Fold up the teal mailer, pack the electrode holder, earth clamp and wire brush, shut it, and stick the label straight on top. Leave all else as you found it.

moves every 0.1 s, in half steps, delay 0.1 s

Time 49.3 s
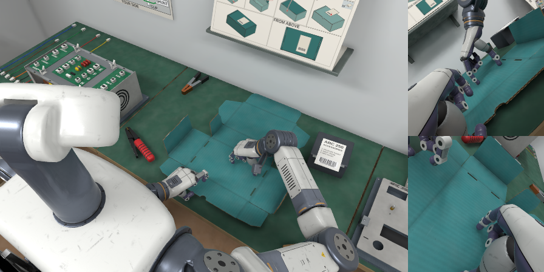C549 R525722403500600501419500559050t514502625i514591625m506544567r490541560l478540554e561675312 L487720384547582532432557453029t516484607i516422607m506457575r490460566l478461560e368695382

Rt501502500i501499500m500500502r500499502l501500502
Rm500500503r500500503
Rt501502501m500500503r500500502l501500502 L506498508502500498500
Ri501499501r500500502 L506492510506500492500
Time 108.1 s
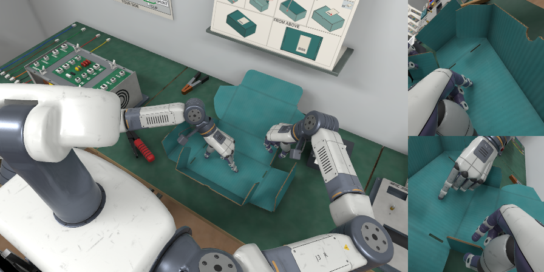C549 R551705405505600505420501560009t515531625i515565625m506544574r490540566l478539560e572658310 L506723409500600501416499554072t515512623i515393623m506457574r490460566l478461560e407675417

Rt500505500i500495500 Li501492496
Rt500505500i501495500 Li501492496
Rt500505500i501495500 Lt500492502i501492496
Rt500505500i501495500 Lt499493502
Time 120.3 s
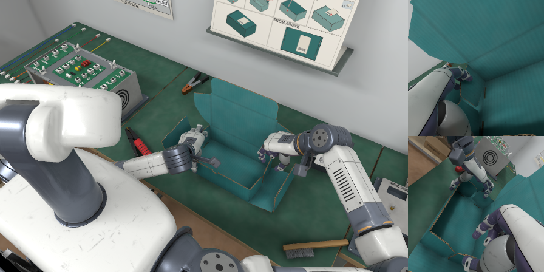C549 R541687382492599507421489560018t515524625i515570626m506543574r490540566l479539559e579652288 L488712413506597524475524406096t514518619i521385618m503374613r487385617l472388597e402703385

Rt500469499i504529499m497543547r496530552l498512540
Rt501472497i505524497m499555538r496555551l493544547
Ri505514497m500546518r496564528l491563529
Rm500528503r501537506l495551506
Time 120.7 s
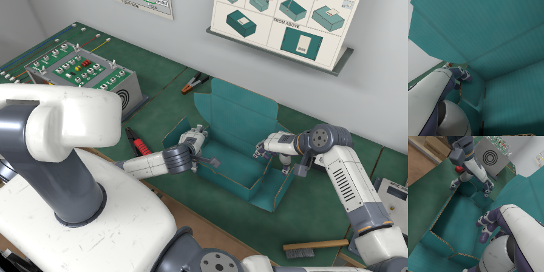C549 R541687382492599507421489560079t515495625i518600626m504577622r487563616l478548599e579652288 L488712413506597524475524406096t514518619i521385618m503374613r487385617l472388597e402703385

Rm500513500r501518498l499526494
Rt500499500r501507499l500511495
Rl500506497
Rm500501500
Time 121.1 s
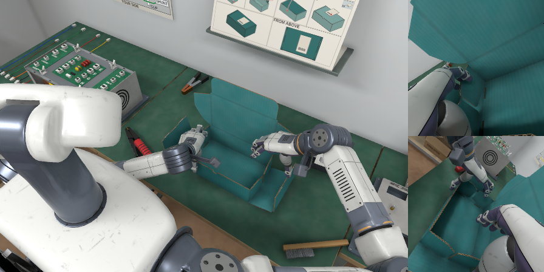C549 R541687382492599507421489560096t515488623i521604625m504605625r487605622l472601604e579652288 L488712413506597524475524406096t514518619i521385618m503374613r487385617l472388597e402703385

hold
R506502502500500502500t500505502i500497501m500496500r501495500l500497502
R525512485504500508500t500512502i500489501m500488500r501488500l500492505
R551524468509500516500t500511501i500489500
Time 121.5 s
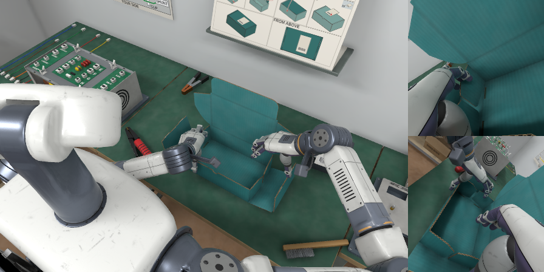C549 R542687382491599507421488560096t515490624i521602625m504604625r487604622l472603603e579652288 L488712413506597523475524406096t514518618i521385618m503374613r487385617l472388597e402703385

R566530457513500517500t500513500i500491499m500488500r500489500l500492504
R568532455515500519500t500510500i500492499m500488500r500489500l501494503
R566532457515502519500t500505500i500496500m500495500r500490500l501491503
R562532459513502519500t500506500i500495500m500495500r500496500l501496502
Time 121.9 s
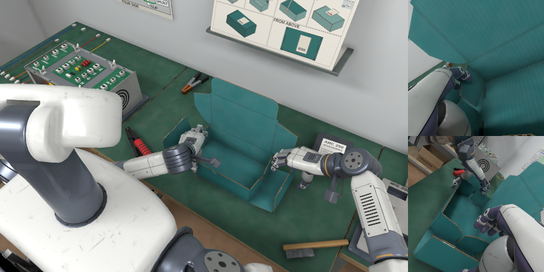C549 R554693373478596517423472558068t515505625i521588625m504588626r488589622l472593608e578654275 L488712413506597523475524406096t514518618i521385618m503374613r487385617l472388597e402703385

R556534463513500519500i500498500m500500499r500497500l500496501
R547538470513498519500t500513499i500494500m500497499l500498500e491512482
R527544487515500521500t500502500i500498500m500499500
R506548504515500521500t500510499i500493500m500495500
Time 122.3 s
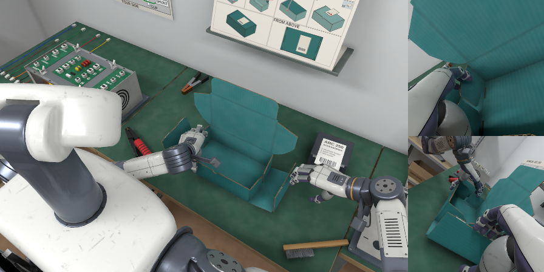C549 R565700365464589527429455554057t515513624i521583625m504586625r488585622l473584610e575657267 L488712413506597523475524406096t514518618i521385618m503374613r487385617l472388597e402703385

R494536510511500514500t500495500i500502500m500499500
R496516508504500506500
hold
hold
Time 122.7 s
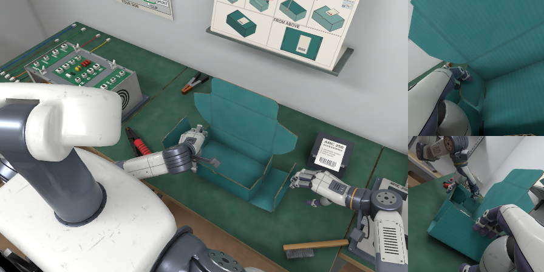C549 R564705367456583533434445551058t515511624i521584625m504584625r488585622l474584611e573662269 L488712413506597524475524406096t514518618i521385618m503374613r487385617l472388597e402703385

R490530508506500510500
R481554517513500519500
R469556523515500523500
R465540528515500519500
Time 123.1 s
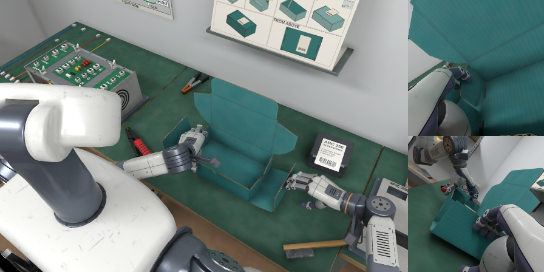C549 R561712369449577538439436547060t515510624i521585625m504584625r488585622l474584611e571668271 L488712413506597523475524406096t515518618i521385618m503374613r487385617l472388597e402703385

R461524530513500515500e473546521
R463508530509500512500i501500500e475538517
R465494528506500510500e478530511
R469482523504500508500m500501501e482524507
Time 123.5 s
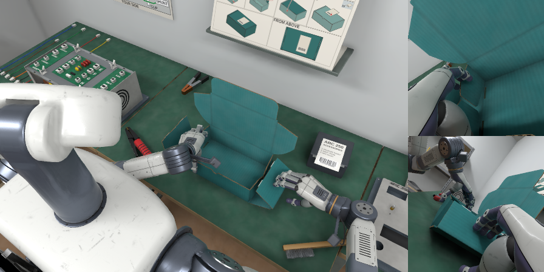C549 R552715375441567545447426541060t515510624i521585625m504584625r488585622l474584611e565677276 L488712413506597523475524406096t514519618i521385618m503374613r487385617l472388597e402703385

R475472521504500508500
R483470517504500508500
R492480508
R498494504 Lm501507504
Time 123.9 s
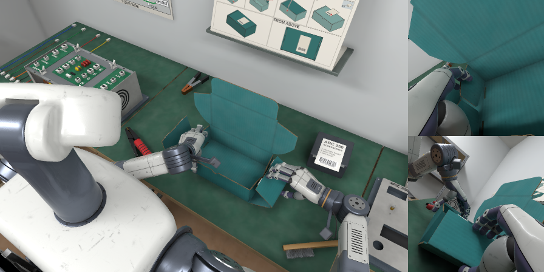C549 R547709378437562547451422538061t515509624i521585625m504585625r488585622l474584611e563681277 L488712413506597523475524406096t514519618i521385618m503374613r487385617l472388597e402703385

hold
Rt499501500
R498498504m500499500
R487482515502500502500
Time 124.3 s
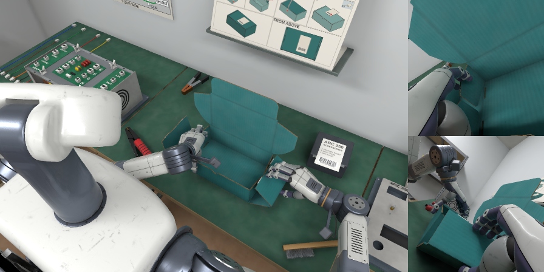C549 R547708378437562547451422538061t515509624i521585625m504585626r488585622l474584611e563681277 L488712413506597523475524406096t514519618i521385618m503374613r487385617l472388597e402703385

R473466523502500504500
R465464530504500506500
R463470530504500506500t500502501
R463480530504500504500
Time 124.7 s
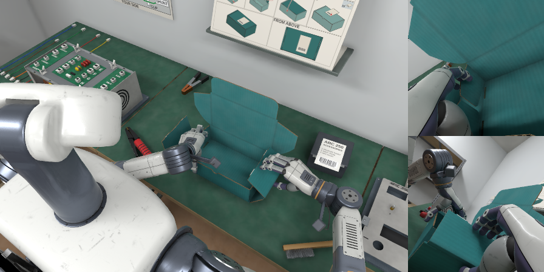C549 R541702383435559548453419536061t514508624i521585625m504584626r488585622l474584611e562681278 L488712413506597523475524406096t514519618i521385618m503374613r487385617l472388597e402703385

R465486528502500502500e499504512
R479494519
Rt501503500
R500502504
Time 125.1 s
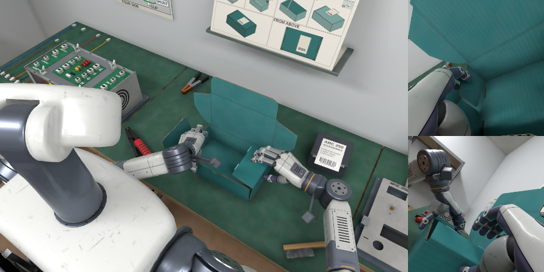C549 R536699387435558549454419535061t515508625i521585625m504584626r488585622l474584611e562682280 L488712413506597523475524406096t514519618i521385618m503374613r487385617l472388597e402703385

hold
Rt500503499
hold
R498506506494500494500t500498500i500488500m500488500r500489500l499495499
R492512510485500483500r500488500
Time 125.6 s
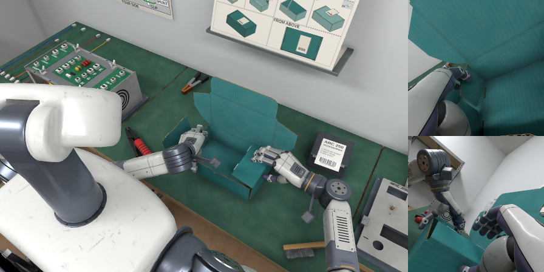C549 R535699387435558549454418535060t515509624i521585625m504584626r488585622l474584611e562682280 L488712413506597523475524406096t514519618i521385618m503374613r487385617l472388597e402703385

R489514513481500473500i500488500m500488500r500488500
R490516510479500471500t500508500i499502500m500503500r500498499l499498499
R494518508477500469500t500511500i499504500m500505500
R496518506477500469500t500513499i500502499m500503499r499500500l500496499
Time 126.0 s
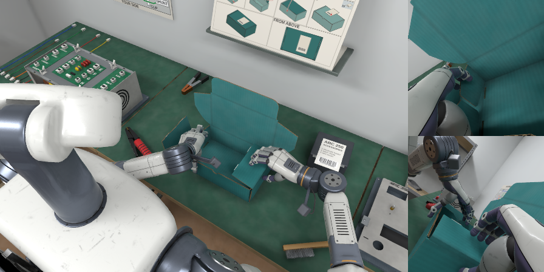C549 R534702388446574540441432545050t515507625i521573626m504572626r488572622l473578610e566677281 L488712413506597523475524406096t514519618i521385618m503374613r487385617l472388597e402703385

R496518506477500471500t500510499i500497499m500498499r500497500l500496500
R496518506477500471500t500507499m500496499r500496500l500496500e523462521
R496520506479498471500i500497500m500495500r500496500l500497500e519464525
R498524504481496473500t501504500i500497500l500497500e513472527
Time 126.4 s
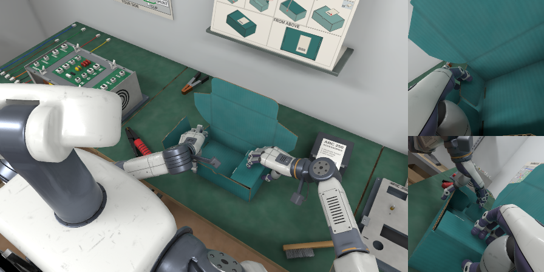C549 R534706388464590526428456554041t515519624i521574625m504576625r488571621l472574609e571669285 L488712413506597524475524406096t514519618i521385618m503374613r487385617l472388597e402703385

R498526504481496475500t501504500i500497500m500496500r500498500
R498528504481498477500t501505500i500497500m500497500r500498500l500497500
R498528506485500479500t500504500i500497500m500497500r500499500
R496528504487498481500t500504500i500497500r500499500l500497500
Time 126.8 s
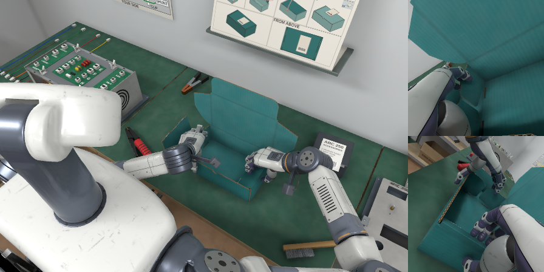C549 R534711388482598512421478557033t515522624i521570625m504571625r488569621l472570609e573665291 L488712413506597524475524406096t515519618i521385618m503374613r487385617l472388597e402703385

R496526504489496484500t500506499i500497500m500497500r500499500l500497500
R498524504489498488500t500508499i500496500m500497500
R500520504494500492500t500509498i500496499m500497499l500498500
Rt501510498i500495499m500497499r500499500l500498500
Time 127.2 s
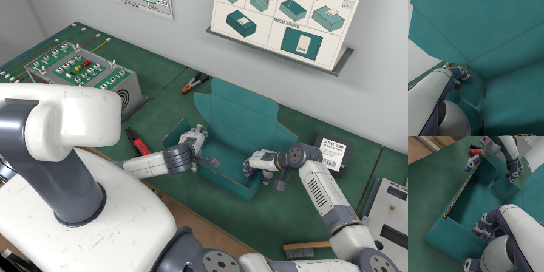C549 R534716388494600504418493557029t515524624i521568625m504568625r488567621l472567609e573664296 L488712413506597524475524406096t515519618i521385618m503374613r487385617l472388597e402703385

Rt500508499i500497500m500498500
R500508504498500500500t500505499i500499500
Rt500503500m500499501
R500508504500500500500t500502500i500501500
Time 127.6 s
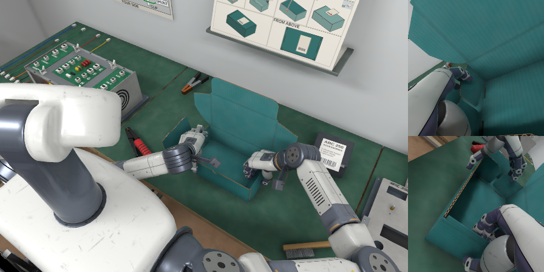C549 R534717388496600502418495557027t515525624i521566625m504567625r488567621l472565609e573664297 L488712413506597523475524406096t515519618i521385618m503374613r487385617l472388597e402703385

Rt500501500m500500501
Rt500501500
R504508500498500500500t501510498i500496499m500498499r500499500
R508514498496500496500t502522494i500490498m500495498r500498499
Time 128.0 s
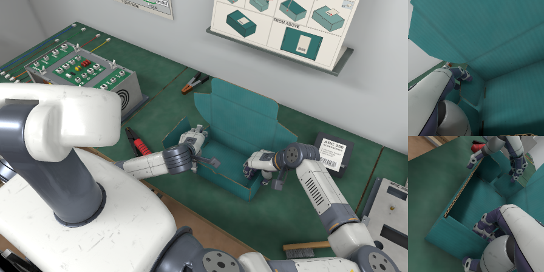C549 R534717388496600503418496557029t515523624i521567625m504567626r488567621l472565609e573664297 L488712413506597523475524406096t515519618i521385618m503374613r487385617l472388597e402703385

R512516493494500494500
R514516493496500496500t502520494i499489497m500493498r500497499l501498500
R512514493498500498500i499487497m500492498r500497499
R512512493498500498500i499486496m500491497r500496499l500498500
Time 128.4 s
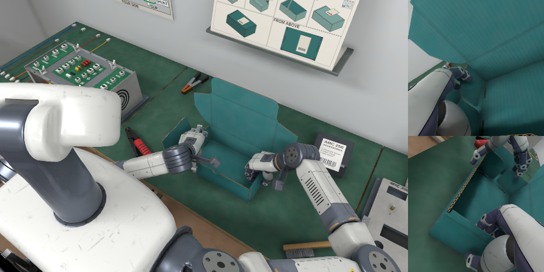C549 R535718387499600500418499557018t515533622i521565625m504566625r487566621l472565609e573663297 L488712413506597523475524406096t515519618i521385618m503374613r487385617l472388597e402703385

R510512496t502513496i500486496m500491497r501496499l500498500
R510514496t502513496i500485495m501491497l500498500
R510514496t502514496i499484495m501490497r501496499l500498500
Rt502515495l500498500
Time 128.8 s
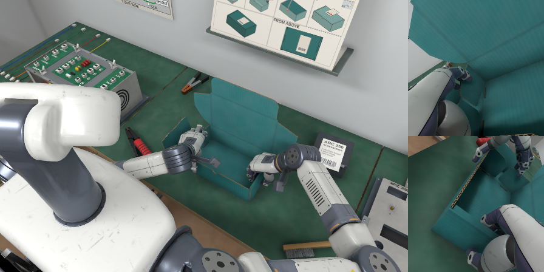C549 R536719386500600500418500557010t515538621i521562624m504563624r488563620l472562609e573663296 L488712413506597523475524406096t515519618i521385618m503374613r487385617l472388597e402703385

Rt502515495i499484494m500490497r500496499l500498500
Rt502516494i500483494l500497500
Rt502517493i500483493m500490496l501497499
Rt503518493i499482493m500490496r500497499
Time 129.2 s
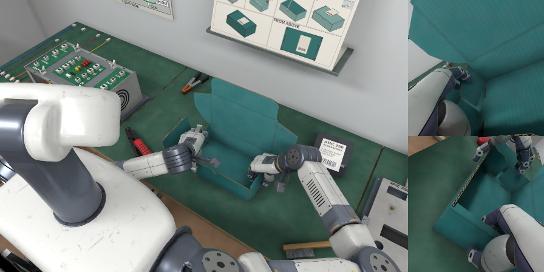C549 R537719386500600500418500557005t515540621i521560624m504560625r488561620l472560609e573663296 L488712413506597523475524406096t515519618i521385618m503374613r487385617l472388597e402703385

Rt503519493i498482493m501490496r500497499l501497499
Rt503520492i498481492m501489496l501498500 L502498500492502502500
R502510500t503522490i499480491m501488495r500497499 L504464496492504502500e517492517
R502510502 L511438487494512500500r500496497l500496497e529488525
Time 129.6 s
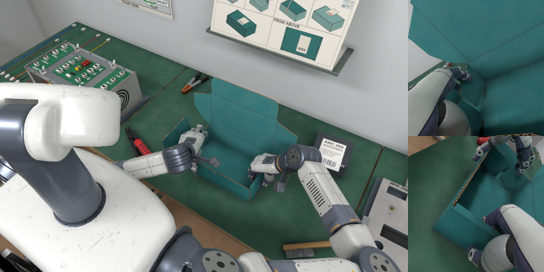C549 R537719386500600500418500557004t515540621i520558624m504559625r488560620l472559609e573663296 L488711413506597523475523406096t515518618i521385618m504375614r487385617l472388597e402702385

L525428473500524500500t500506497i500497499m500503501e535486524
L534436460502534500500m500501501e535486520
L538442458502538498500
L532458466502530498500t500502499
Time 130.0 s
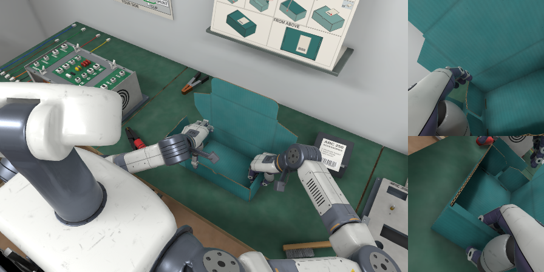C549 R537719387501600500418501557003t517539622i526557624m505558625r488559620l474558609e573663296 L492697407509597521460523411096t515522617i521383617m504382617r487381614l472386595e409700391

Rt501524490i494480491l500498499 L517480483502516500500
L506496496
hold
hold
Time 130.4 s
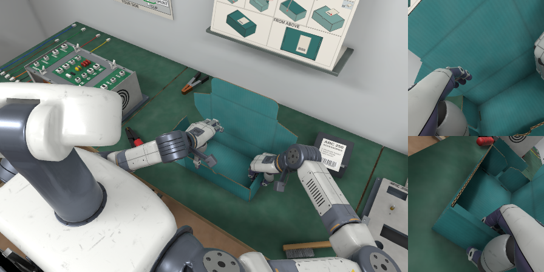C549 R536719386500600499418501557003t515539622i517557624m504558625r488559620l473558609e573663296 L497692402512597521448524418096t515524616i521382617m504381618r487381614l472386595e412698392

hold
hold
L502502504
hold
Rr500498500l499499500
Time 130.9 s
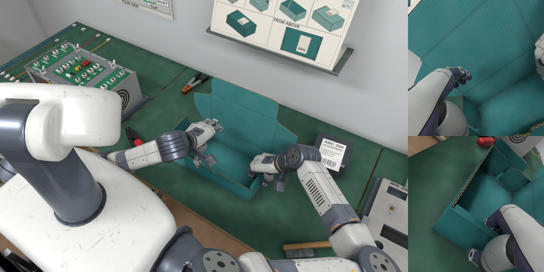C549 R536719386500600499418501557003t515539622i517557624m504558625r488559619l473558609e573663296 L497692403512597521448524418096t515524616i521382617m504381618r487381614l472386595e412698392

L502502502
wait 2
Lt509491505i501496498m500498500
Lt541469505i502489494m500490498r500496499l499498499
L502502502t562438492i504484490m500479494r498487494l496498498
Lt554413471i505481485m500472488r497482490l492496496
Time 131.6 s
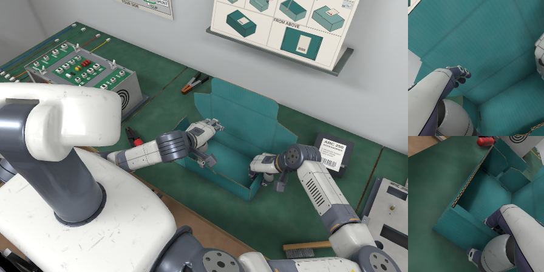C549 R536719386500600499418501557003t515539622i517557624m504557625r488558620l472558609e573663296 L497692403512597521448524418096t539508622i522375613m504375617r487379614l472385594e412698392

Lt515406457m501476486r496483489l490495494
Rt503524489i503479490r500498500l500498500 Lt486429463r497489491l492496496
Lt478461479i501495495l496498497
Lt486489496i497504504m500504504r499499498
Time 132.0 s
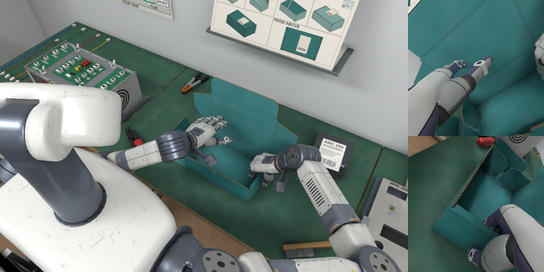C549 R536719386500600499418501557003t515539622i519557624m504557625r488558620l472557609e573663296 L497692403512597521448524418037t572406577i527360600m505348603r483359601l462379588e412698392

Rt502523490i500480491r500497500l499497499 Lt491508508i491534524m499539522r501519513l500506505
Lt487525514i490568530m499588512r503565517l504537515
Lt476538510i494580520m501598475r507595486l512571498
Ri497482491r501496499 Lt466545498i498560505m503569454r506579453l515573468
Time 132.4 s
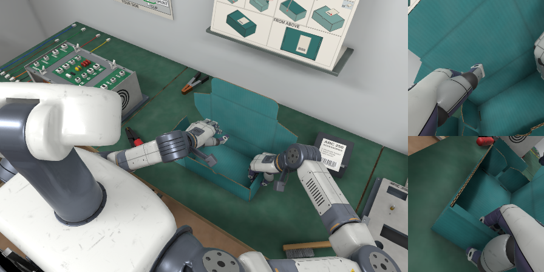C549 R536719387501600500418501557003t516538622i524556625m505557625r487557621l472557609e573663296 L497692403512597521448524418000t554415587i517403627m503410624r484400619l464401604e412698392

Lt472534493r505539454l508543456
Lt484518494i500509498l503511470
Ri493485492l500497500 Lt493505497i500503499m500502493r500501493l504500489
L504500498500502500500t497503498i501505499m500500495r500500495l502500496
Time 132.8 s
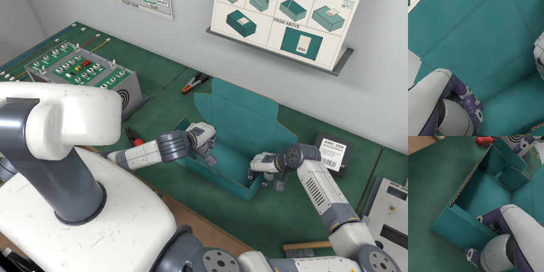C549 R536719387501600500418501557003t517538623i528555624m505556624r488557621l472556609e573663296 L497692403513597521448524418000t523453582i516447626m506456579r490460571l476461563e412698392

L519500485502512498500
R504512496i495482491r500496499l501498499 L535500470504526496500m500500499
L544498462504532494500
L544498460504532494500
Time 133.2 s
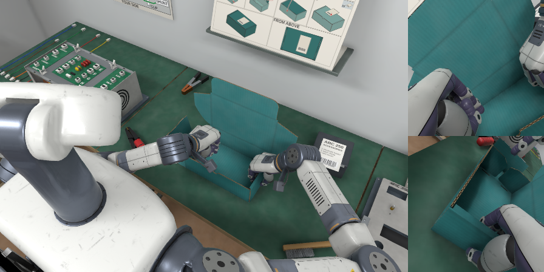C549 R536719386501600500418501557004t516538622i520556624m504557624r488557621l472556609e573663296 L501692398517596521439527425000t521455580i517452625m506456574r490460567l478461560e413698392

Ri501481491r500495498l503497499 L544498460504534496500e506494510
L544498460504534496500e507492512
L548502460504534494500e508494508
Rt500524490i496483492l501498499 L554506455504534494500
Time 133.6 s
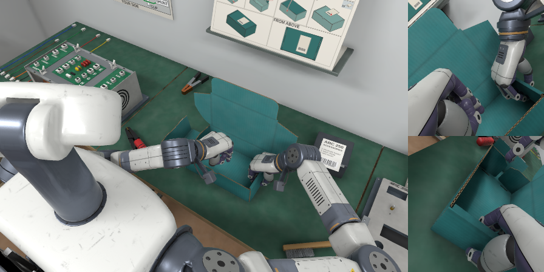C549 R536719387501600500418501557003t517538623i525555624m504556624r487556621l473556609e573663296 L511691389525595519424531443000t521456580i517452625m506457574r490460566l478461560e415697393

L560514451502534496500
L566524449500532498500
Ri501481491l502498499 L556536461500524500500
L539542476500516500500
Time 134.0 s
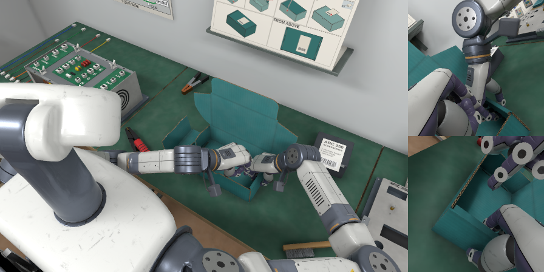C549 R536719386501600499418501557003t515538623i517556624m504556624r487556621l472556609e573663296 L524695379531594513413534463000t521456580i517452625m506457574r490460566l478461560e419697393

L520532489
L508514496
hold
Rr501495498l501499500
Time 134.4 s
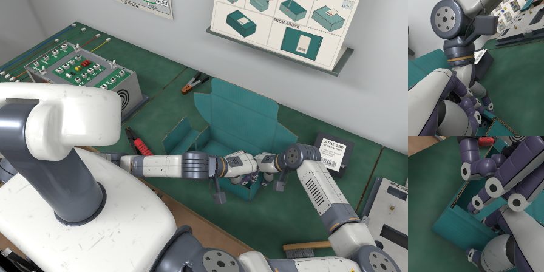C549 R536719386501600500418501557003t515538623i520556624m504556624r487556621l473556609e573663296 L528700376532594512412534468000t521456580i517452625m506457574r490460566l478461560e421697391

hold
hold
L502500500
L502500500500502500500
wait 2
L500510502
L498518504498498500500
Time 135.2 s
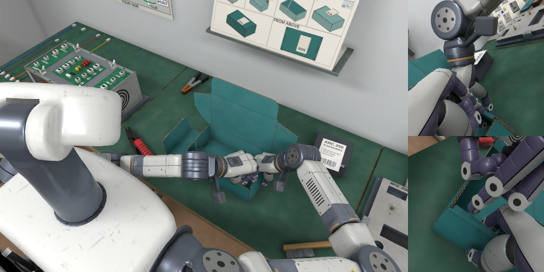C549 R536719386501600500418501557003t515538623i520556624m504556624r487556621l473556609e573663296 L528699376532594512411534468000t521456580i517452625m506457574r490460566l478461560e420697392

L498520502
Rm500492496r501494498l500498499 L500516502
L500516502500500500500e492500502
L500520502e490500502
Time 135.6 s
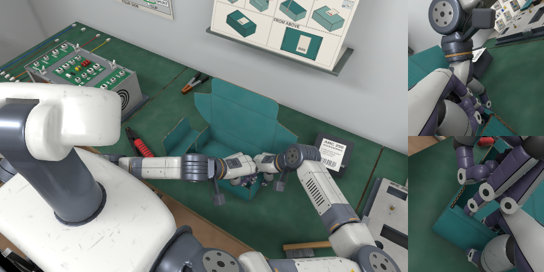C549 R536719386501600500418501557003t515538623i520556624m504556624r487556621l473556609e573663296 L527702376532594511412534467000t521456580i517452625m506457574r490460566l478461560e419698391

R506514498 L500526504e490502498
R506518498 L500532504i500501500e490504496
R506520498 L500538504i500502499
R506522498 L502542506
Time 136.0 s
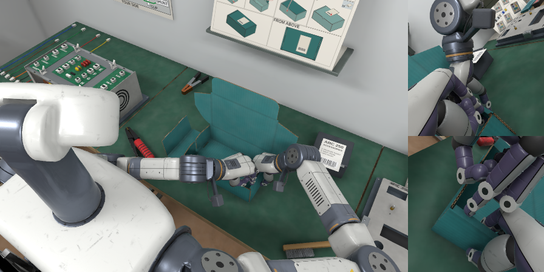C549 R536719386501600500418501557004t515538623i520556624m504556624r487556621l472556609e573663296 L527702376534593512413536468000t521456580i517451625m506457574r490460566l478461560e417698391

L502544506i500502500
R506524498 L500546506
L500546506
Li500504499
